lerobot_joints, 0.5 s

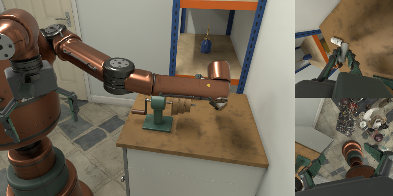R joints 111 32 -80 77 -69 92 -112, 505 75 1164, 0 0 -100, 0 -100 0, 138. L joints 83 25 112 48 -124 -69 -43, 497 778 1000, -34 51 -79, 1 -84 -55, 28. Torso joints 422. Camera 1043 42 1556, -71 47 -53, 55 83 0
{"right_j1.pos": 110.8, "right_j2.pos": 31.6, "right_j3.pos": -79.7, "right_j4.pos": 76.7, "right_j5.pos": -68.9, "right_j6.pos": 92.1, "right_j7.pos": -111.8, "right_grip.pos": 100, "left_j1.pos": 83.3, "left_j2.pos": 25.0, "left_j3.pos": 112.3, "left_j4.pos": 48.3, "left_j5.pos": -124.2, "left_j6.pos": -69.3, "left_j7.pos": -42.6, "left_grip.pos": 20, "t1.pos": 422.4}

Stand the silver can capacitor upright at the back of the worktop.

{"right_j1.pos": 110.7, "right_j2.pos": 31.6, "right_j3.pos": -79.7, "right_j4.pos": 76.7, "right_j5.pos": -68.9, "right_j6.pos": 92.1, "right_j7.pos": -111.8, "right_grip.pos": 100, "left_j1.pos": 80.7, "left_j2.pos": 19.6, "left_j3.pos": 110.9, "left_j4.pos": 45.3, "left_j5.pos": -132.6, "left_j6.pos": -68.7, "left_j7.pos": -54.0, "left_grip.pos": 0, "t1.pos": 422.9}
